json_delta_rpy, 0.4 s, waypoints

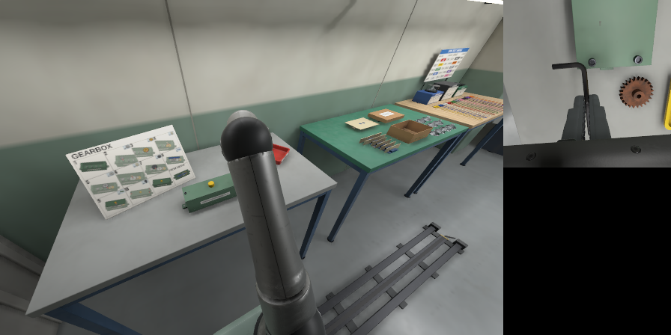R 583 -145 116, 0 0 -100, 100 3 0, 5. Base. Camera 10 112 651, 70 -35 -62, -45 -90 0

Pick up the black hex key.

{"arm": {"position": {"x": 6.8, "y": 58.3, "z": -0.1}, "rotation": {"roll": 0.4, "pitch": 0.1, "yaw": 51.4}, "grip": 0.00}}
